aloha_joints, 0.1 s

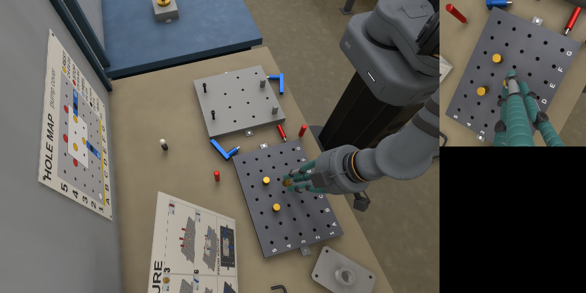R joints -85 45 41 116 -70 37 108, 435 289 929, 36 -30 -89, -41 -90 14, 23. Torso joints 824. Base. Camera 666 486 1606, -9 -47 -88, -96 26 -4
[-1.490, 0.782, 0.724, 2.028, -1.213, 0.644, 1.885, 0.18, 0.824, 0.000, 0.000, 0.000]

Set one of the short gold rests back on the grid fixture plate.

[-1.511, 0.703, 0.781, 2.045, -1.399, 0.793, 1.731, 0.00, 0.824, 0.000, 0.000, 0.000]
